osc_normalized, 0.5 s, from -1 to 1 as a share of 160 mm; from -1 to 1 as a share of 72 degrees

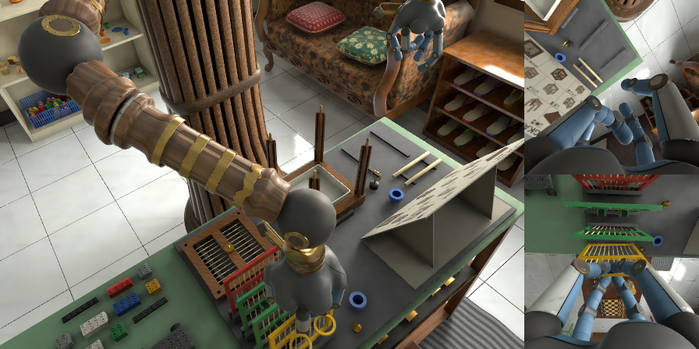R 812 -321 255, 1 -1 -100, 68 73 0, 8, tips 0 -14 178, 12 -2 178, -2 13 178, -13 2 178. L 460 362 342, 0 0 -100, -100 -9 0, 55, tips 0 37 179, -26 0 114, 0 -37 179, -35 0 179. Base. Camera 1054 -528 973, -58 35 -73, 58 81 -7

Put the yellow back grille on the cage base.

[0.082, 0.142, 0.689, 0.000, 0.000, 0.234, 1.00, 0.000, 0.000, 0.000, 0.001, 0.007, -0.005, 0.007, -0.001, -0.009, 0.000, -0.006, -0.005, 0.000, 0.000, 0.000, 0.000, 0.000, 0.000, 0.43, 0.000, 0.000, 0.000, 0.000, 0.000, 0.000, 0.000, 0.000, 0.000, 0.000, 0.000, 0.000, 0.000, 0.000, 0.000]
